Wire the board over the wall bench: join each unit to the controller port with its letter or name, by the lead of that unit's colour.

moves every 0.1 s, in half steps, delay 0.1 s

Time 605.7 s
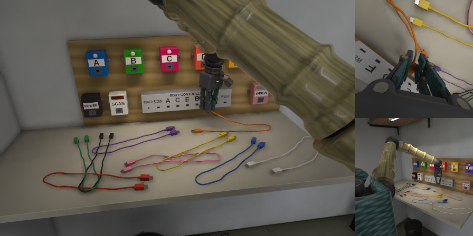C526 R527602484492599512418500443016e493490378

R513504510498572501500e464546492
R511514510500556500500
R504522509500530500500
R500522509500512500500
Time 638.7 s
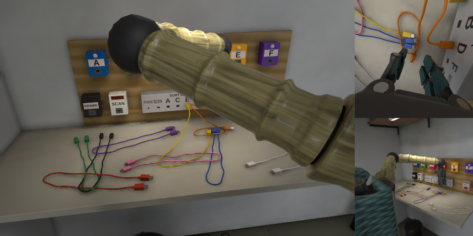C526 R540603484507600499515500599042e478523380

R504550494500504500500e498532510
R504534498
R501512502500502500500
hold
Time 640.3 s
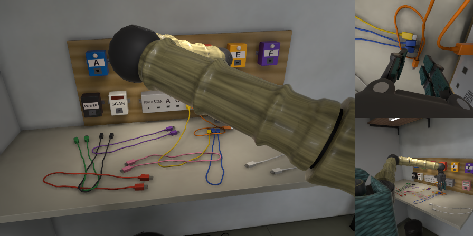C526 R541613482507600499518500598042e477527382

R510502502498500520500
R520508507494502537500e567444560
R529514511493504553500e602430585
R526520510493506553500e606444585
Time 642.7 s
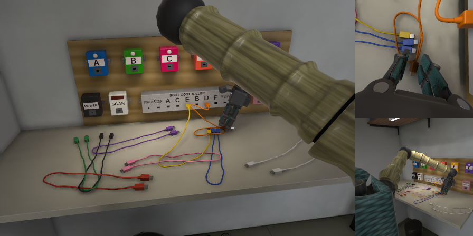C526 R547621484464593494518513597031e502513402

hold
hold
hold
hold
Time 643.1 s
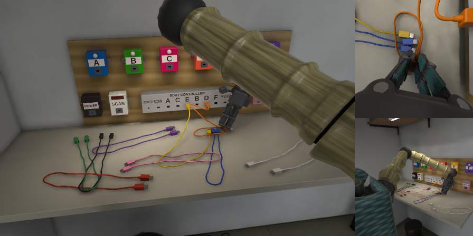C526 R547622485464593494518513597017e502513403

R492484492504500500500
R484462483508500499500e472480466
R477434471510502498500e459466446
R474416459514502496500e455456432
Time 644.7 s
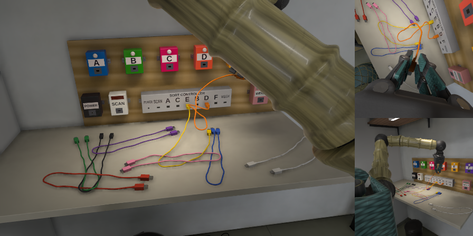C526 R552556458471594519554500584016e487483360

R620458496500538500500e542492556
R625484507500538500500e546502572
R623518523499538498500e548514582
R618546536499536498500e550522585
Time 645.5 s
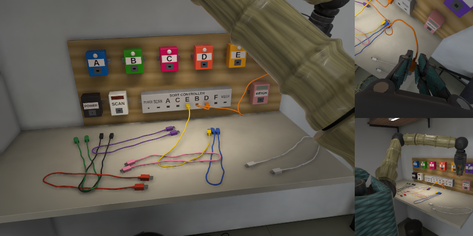C526 R605560466485594531591501541016e510487393

R609564529501534497500e565544581
R608564532501534497500e566546576
R606570533500536500500e566548572
R600576531500540500500e560550563
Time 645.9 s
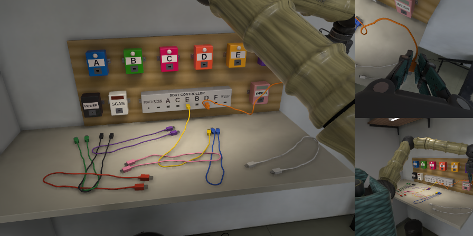C526 R625571471493594534598500520016e521493406

R552582510501550497500e517546534
R492588486501558497500e458540499
R435576465501558497500e419528470
R403558448501550497500e400522450
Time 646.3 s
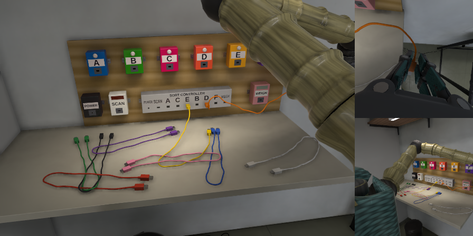C526 R637590475505594534599501484016e524502413

R394544441502544499500e396522440
R392544438500544500500e406530443
R394546441500542500500e419536448
R401550447500540500500e429546457
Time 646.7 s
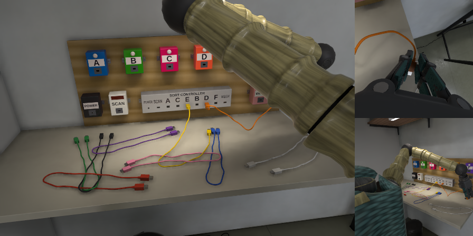C526 R616603466517594530587500450016e501505397

R428558464499530503500e457554486
R460564483499516503500
R486564502498506501500
R497558512
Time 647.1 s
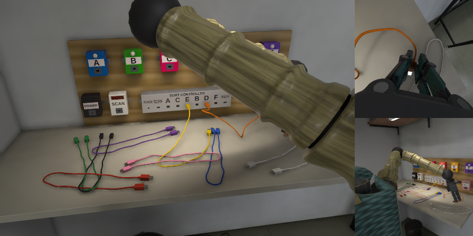C526 R600614456524593527574501432016e488511387

R499544522
R503528518
hold
hold
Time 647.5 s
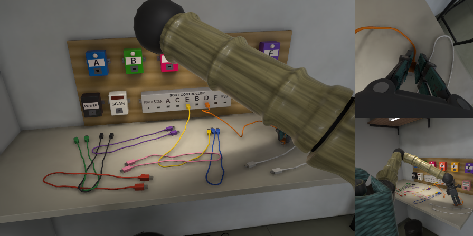C526 R599622459524594524573499432016e490515392

hold
hold
hold
hold
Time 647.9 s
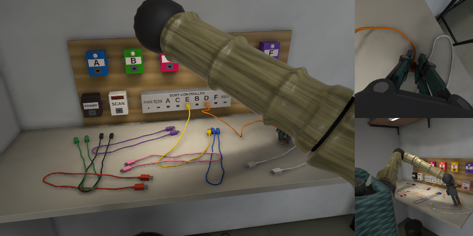C526 R599622458524594526573500432016e490514392

hold
hold
hold
R500498496501500502526
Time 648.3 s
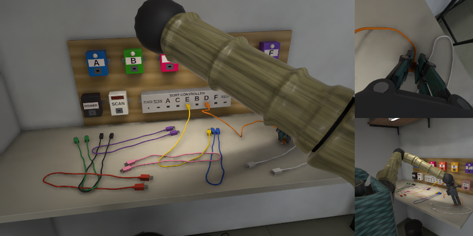C526 R599622459524594525573500432016e490515392

hold
R500498500500500500500
hold
hold
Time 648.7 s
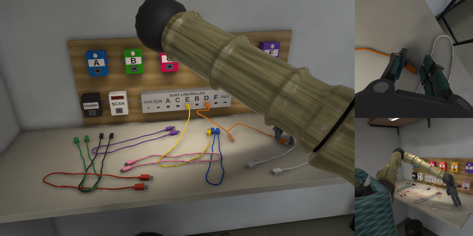C526 R599622458523594525573500432042e491515392

R497484497500494500500
R492462497500484500500e493482483
R477456497498464501500e495470478
R461466495495440504500e504462483
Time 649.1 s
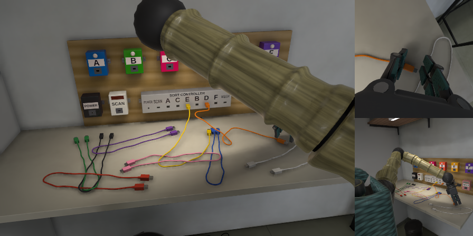C526 R598617458521594527579500439042e490511389

R452480495493428505500e508464488
R450488495493424503500e511466491
R448492496494422501500e512470493
R450492495494422501500e511474495
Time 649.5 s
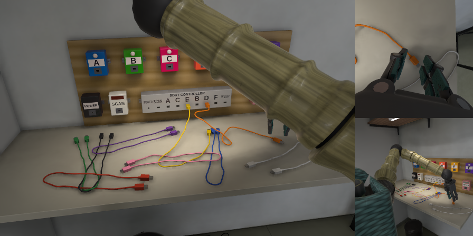C526 R589614457506596529598500481042e491505387

R452492495493422499500e509478496
R451492493493424499500e508480494
R449492494493424499500e505482491
R451492493492422497500e503486492
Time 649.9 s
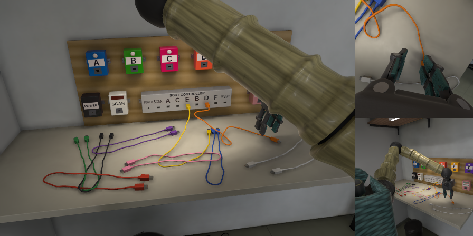C526 R578612456491597523592499538042e492500386

R452492495494422496500e497486488
R452492495496424495500e496488486
R449492494496424495500e492488482
R451492493497424493500e489490479
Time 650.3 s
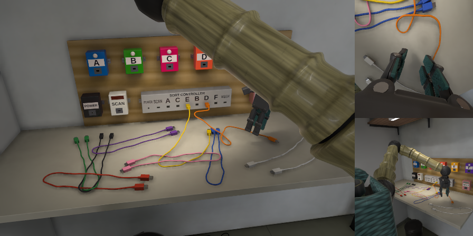C526 R567611455485598511556500583042e492497383

R452492495499422492500e487490475
R454492494499422494500e486490473
R454492494499424494500e486490473
R452492495501424493500e485488470
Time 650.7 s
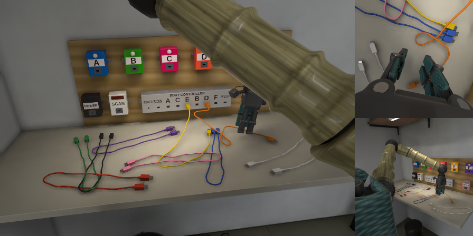C526 R556609454487599501500499600042e489495378

R452492495503424492500e486486467
R452492495504424494500e487484464
R452490495504424494500e490482463
R452492495504424494500e492480462
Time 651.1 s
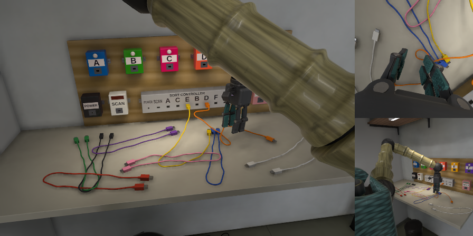C526 R546608453494600497446499584042e486492370

R455492496505426496500e496476465
R457492497507428497500e499474468
R464492498506442498500e501476473
R472494497504458498500e503482481
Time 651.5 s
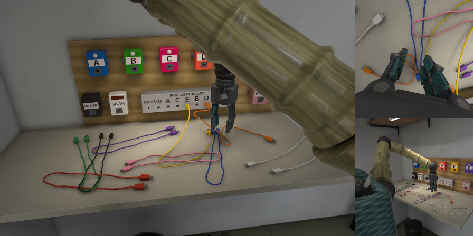C526 R536607452499600499409500542042e485487363

R486498497502476499500e502488490
R495500498e501494497
R499498498501498502500e500498500
hold
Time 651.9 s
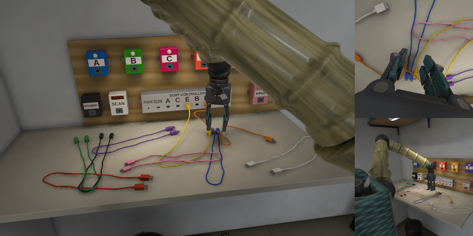C526 R532606452500600500402500522042e485485360

hold
R500500500
R500500500
hold
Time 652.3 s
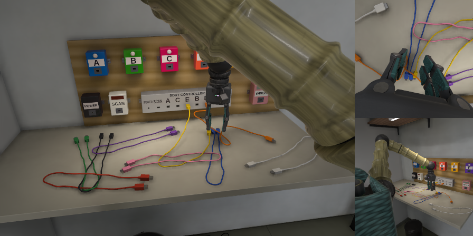C526 R532606452500600500402499522042e485485360

hold
R501500502
R502502504
hold
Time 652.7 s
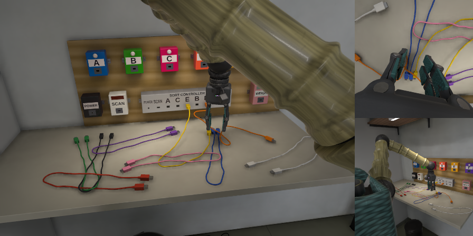C526 R532606452500600500402499522042e486485361

hold
hold
R492508491490508502471
R479518483480514504500
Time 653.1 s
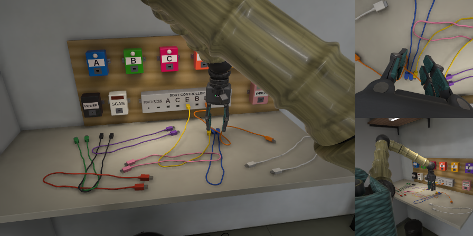C526 R531607452499600498403499524036e486486362

R467530475469522509500
R459538470464526511500
R463542470464526513500
R467542475470522515500e523520553
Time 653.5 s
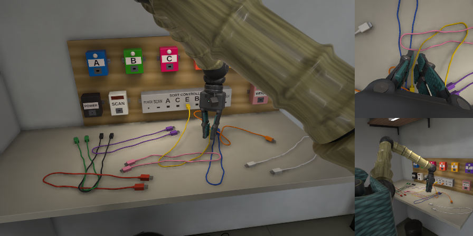C526 R524615446490596475409501541013e488490371

R479540483481514511500
R492536492
R498528496499502503500
R499518498
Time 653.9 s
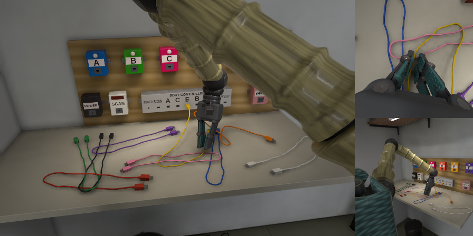C526 R521622444484593467411501546013e490493377

R502508499
hold
hold
R499498498
R499498498500500500487
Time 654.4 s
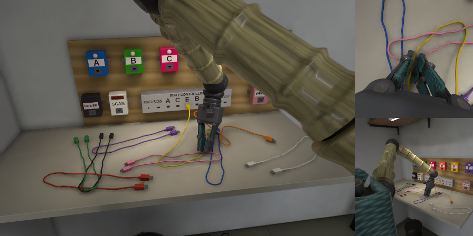C526 R521624444483593467411500547013e491494379

hold
hold
hold
hold
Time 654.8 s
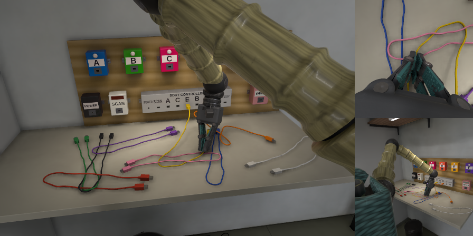C526 R521624444483593467411500546004e491494379

hold
R499498498
R485492491
R469486485
R455488476e478494464
R449494472e473498462
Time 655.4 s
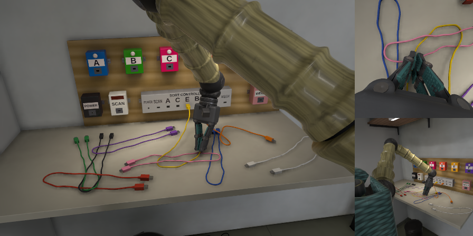C526 R516623442483593467411500546004e490493376

R452500475e478500468
R464500483
R481500491
hold
